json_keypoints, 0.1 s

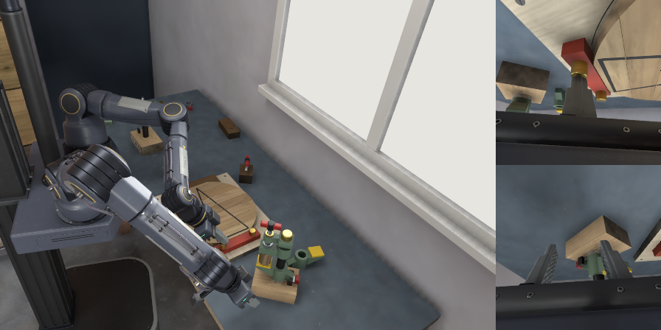R 470 -518 114, 51 16 -85, -31 95 0, 55. L 459 -292 74, 62 -12 -78, 17 98 -1, 0. Base. Camera 229 -1083 1020, 26 74 -61, 96 -27 9
{"right": {"points": [409.4, -537.8, 215.3, 482.0, -554.2, 113.9, 458.8, -482.4, 113.8]}, "left": {"points": [384.5, -277.7, 167.4, 460.5, -281.8, 74.1, 457.0, -301.5, 74.3]}, "base": [0.0, 0.0, 0.000]}

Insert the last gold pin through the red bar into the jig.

{"right": {"points": [409.9, -538.0, 215.5, 482.5, -554.5, 114.1, 459.3, -482.6, 114.0]}, "left": {"points": [383.6, -276.5, 153.4, 456.8, -279.4, 57.8, 453.3, -299.0, 57.8]}, "base": [0.1, 0.0, 0.000]}
